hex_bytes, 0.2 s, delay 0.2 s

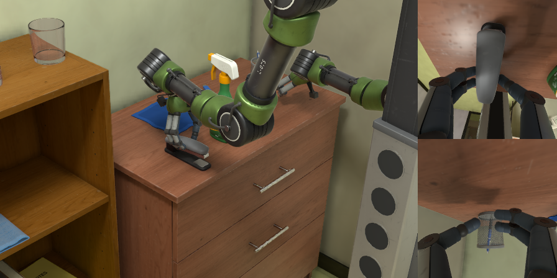R 275 949 1944, -38 73 57, -80 5 -60, 21, tips 0 -20 129, 12 19 131, -12 19 131. L -38 941 1579, 15 95 -28, 70 10 71, 32, tips 0 25 145, 12 -24 146, -12 -24 146. Camera 994, 1 51 86, 100 -3 0

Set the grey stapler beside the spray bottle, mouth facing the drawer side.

800800800800800800D4F8008008008008008008008008007FD7FE7C58008008009B98008608028007AC8018007AE801
